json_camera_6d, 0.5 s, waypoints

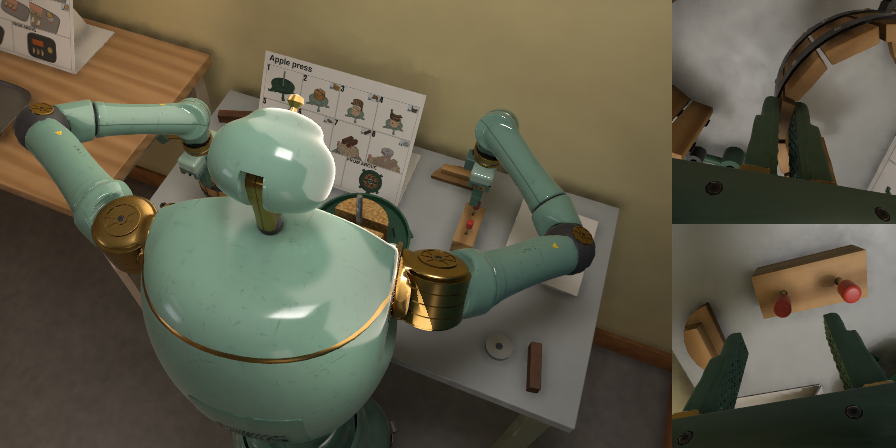R 331 -78 1366, 2 54 84, -39 78 -49, 60. L -306 -108 1421, 1 55 83, 45 -75 49, 9. Base. Camera 2015, -2 -55 -84
{"right": {"position": [0.331, -0.078, 1.366], "rotation": [0.920, 0.319, -0.229, -0.392, 0.779, -0.490], "gripper": 0.060}, "left": {"position": [-0.306, -0.108, 1.421], "rotation": [-0.890, -0.375, 0.258, 0.455, -0.745, 0.487], "gripper": 0.009}, "base": [0.000, 0.000, 0.000]}

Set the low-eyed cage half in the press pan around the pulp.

{"right": {"position": [0.331, -0.078, 1.366], "rotation": [0.920, 0.319, -0.229, -0.392, 0.779, -0.490], "gripper": 0.060}, "left": {"position": [-0.216, -0.139, 1.364], "rotation": [-0.393, -0.766, 0.509, 0.919, -0.336, 0.205], "gripper": 0.000}, "base": [0.000, 0.000, 0.000]}
